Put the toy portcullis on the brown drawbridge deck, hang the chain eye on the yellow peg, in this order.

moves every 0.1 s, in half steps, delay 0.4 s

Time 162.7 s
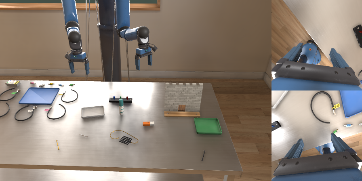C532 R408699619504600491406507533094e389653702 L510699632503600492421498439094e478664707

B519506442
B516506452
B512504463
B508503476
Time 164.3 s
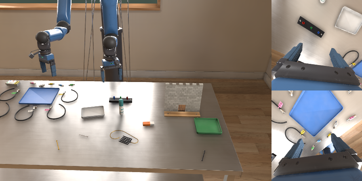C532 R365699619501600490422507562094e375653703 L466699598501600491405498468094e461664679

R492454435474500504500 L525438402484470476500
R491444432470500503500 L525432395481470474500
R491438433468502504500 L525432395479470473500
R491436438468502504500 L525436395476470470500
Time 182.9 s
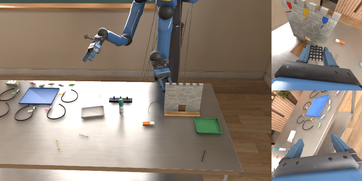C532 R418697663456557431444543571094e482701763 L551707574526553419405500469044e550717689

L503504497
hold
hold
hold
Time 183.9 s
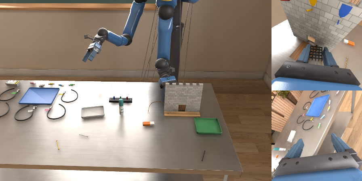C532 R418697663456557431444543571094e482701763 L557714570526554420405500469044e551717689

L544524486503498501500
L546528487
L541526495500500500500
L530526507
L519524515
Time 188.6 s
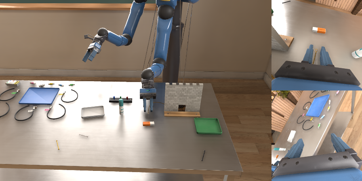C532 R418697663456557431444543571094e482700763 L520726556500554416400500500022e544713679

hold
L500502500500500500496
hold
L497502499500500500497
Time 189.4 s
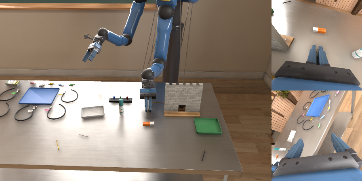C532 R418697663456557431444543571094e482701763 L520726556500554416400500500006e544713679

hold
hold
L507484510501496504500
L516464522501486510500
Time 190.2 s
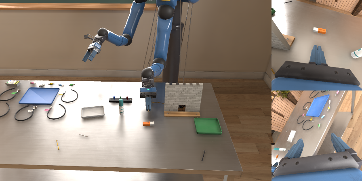C532 R418698663456557431444543571094e482701763 L521722558502554416400496495002e544714680

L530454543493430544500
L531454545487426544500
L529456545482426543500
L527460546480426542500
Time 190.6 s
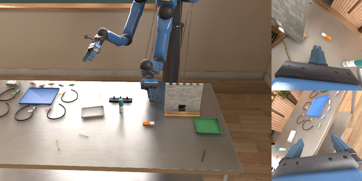C532 R418697663456557431444543571094e482701763 L528712566519558421414471459002e542713680

L528460541475426540500
L530460535472426536500
L535462524469426535500
L536466516466430532500
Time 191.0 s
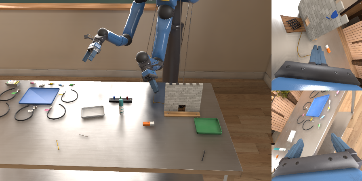C532 R418697663456557431444543571094e482701763 L534702576541559430462442428002e539712678

L539472502467436527500
L537480492467442523500
L534486483471450520500
L529492478476458516500
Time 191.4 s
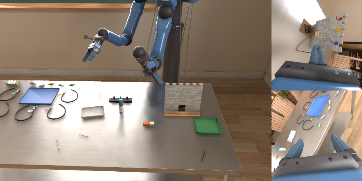C532 R418697663456557431444543571094e482701763 L542694582559558445520423440002e535708672

L529494478481468512500
L528492476483478507500
L529490474491488505500
L530492476
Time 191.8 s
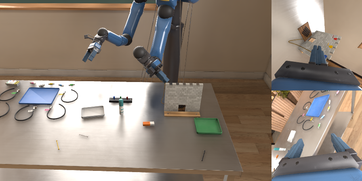C532 R418697663456557431444543571094e482701763 L549691579570558458551419472002e534703663

L519494486
L505498496
hold
hold
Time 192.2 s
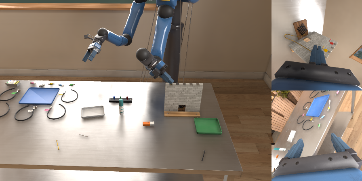C532 R418697663456557431444543571094e482701763 L556690573571559462557420484002e536700658

hold
hold
hold
hold
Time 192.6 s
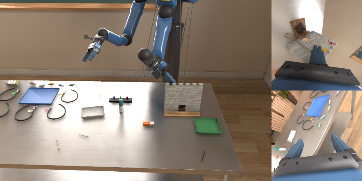C532 R418697663456557431444543571094e482701763 L556689572571558461557419483002e536700658

hold
hold
hold
hold
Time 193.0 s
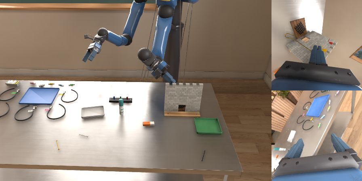C532 R418697663456557431444543571094e482701763 L556689572571558461557419483002e536700658

hold
hold
hold
L504500499
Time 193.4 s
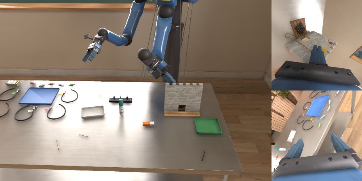C532 R418697663456557431444543571094e482701763 L556689572571558461557419483002e536700658

L520500498
L537500497
L542500495
L542500495
L532500494
L518500492
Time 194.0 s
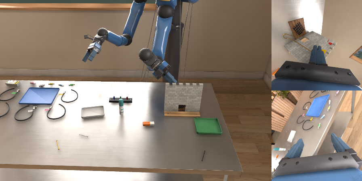C532 R418697663456557431444543571094e482701763 L560690572571558461557419483002e538700658

L507500489
L502502487
L500502485
L500502487
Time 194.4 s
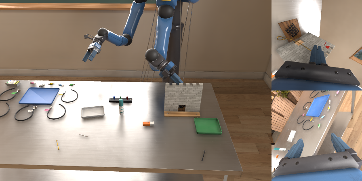C532 R418697663456557431444543571094e482701763 L567690570571558461557420483002e541700657

L500502487
L500500487
hold
hold
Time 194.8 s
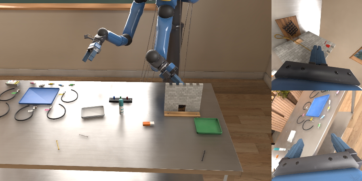C532 R418697663456557431444543571094e482701763 L568691567571558461557419483002e541699655

L500500500
hold
hold
hold
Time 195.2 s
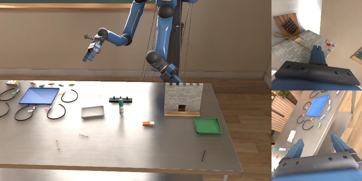C532 R418697663456557431444543571094e482701763 L567691565571558461557419483002e541698654

L502500499500500500516
hold
hold
hold
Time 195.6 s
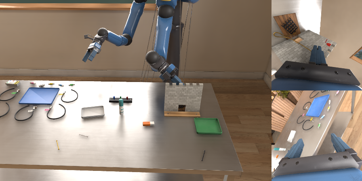C532 R418697663456557431444543571094e482701763 L567691565571558461557419483002e541698654

hold
hold
L489492506
L475484514
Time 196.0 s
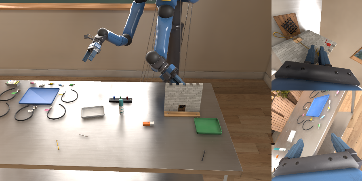C532 R418697663456557431444543571094e482701763 L568691565571558461557419483018e541698654

L467478529500500500522
L467476548
L473474565
L474472576499500498500
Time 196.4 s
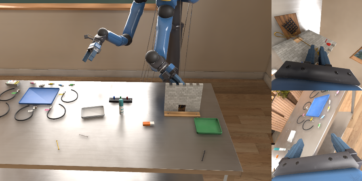C532 R418697663456557431444543571094e482701763 L565689566571558461557419483018e540698654

L476474571497500499500
L482482554497502497500
L489490533497504497500
L496496514
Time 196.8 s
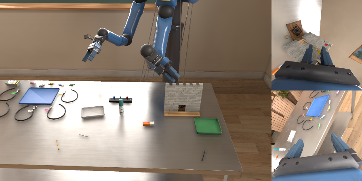C532 R418697663456557431444543571094e482701763 L559683580571558460556419483040e537702660

hold
hold
hold
hold
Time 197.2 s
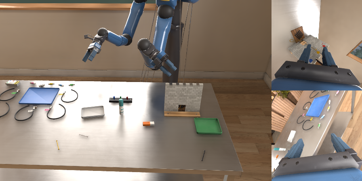C532 R418697663456557431444543571094e482701763 L556681588571556457555418484040e535705665

hold
hold
hold
hold
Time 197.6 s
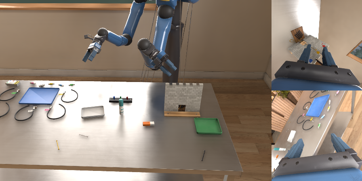C532 R418697663456557431444543571094e482701763 L556681588571556458555418484040e535705665

hold
hold
hold
hold
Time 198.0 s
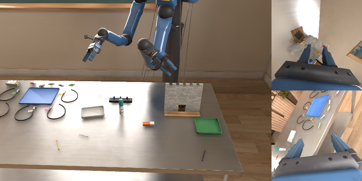C532 R418697663456557431444543571094e482701763 L556681588571556458555418484040e535705665

hold
hold
hold
hold
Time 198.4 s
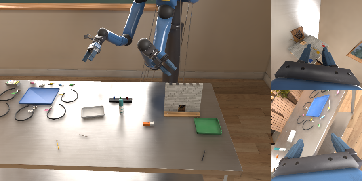C532 R418697663456557431444543571094e482701763 L556681588571556458555418484040e535705665

done
